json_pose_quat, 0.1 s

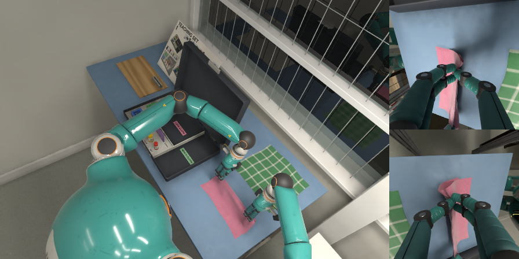R 462 -175 78, -30 1 -95, -95 2 30, 0, tips 0 -8 146, 12 2 147, -12 4 147. L 469 27 78, -30 1 -95, 95 -2 -30, 0, tips 0 8 145, 12 -4 147, -12 -2 147. Base. Camera 5 -327 1129, 38 47 -80, 84 -54 7
{"right": {"position": [0.462, -0.175, 0.078], "rotation": [0.103, 0.690, -0.708, -0.110], "gripper": 0.000, "thumb": [0.000, -0.008, 0.146], "index": [0.012, 0.002, 0.147], "middle": [-0.012, 0.004, 0.147]}, "left": {"position": [0.469, 0.027, 0.078], "rotation": [0.108, -0.707, -0.691, 0.105], "gripper": 0.000, "thumb": [0.000, 0.008, 0.145], "index": [0.012, -0.004, 0.147], "middle": [-0.012, -0.002, 0.147]}, "base": [0.000, 0.000, 0.000]}

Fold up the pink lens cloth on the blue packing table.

{"right": {"position": [0.479, -0.176, 0.060], "rotation": [0.127, 0.686, -0.705, -0.130], "thumb": [0.000, 0.012, 0.136], "index": [0.012, -0.011, 0.140], "middle": [-0.012, -0.011, 0.140]}, "left": {"position": [0.486, 0.028, 0.060], "rotation": [0.130, -0.703, -0.687, 0.125], "thumb": [0.000, -0.009, 0.137], "index": [0.012, 0.009, 0.140], "middle": [-0.012, 0.010, 0.140]}}
